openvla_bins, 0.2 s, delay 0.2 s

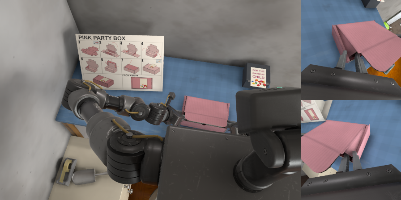R 350 107 1179, -40 -12 91, 90 -24 37, 12. L 150 70 1202, 63 7 77, 64 52 -57, 26. Base. Camera 1194, -3 -46 -89

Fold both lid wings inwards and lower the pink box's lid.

128 128 128 128 128 128 23 111 101 124 110 148 168 184 128 128 128
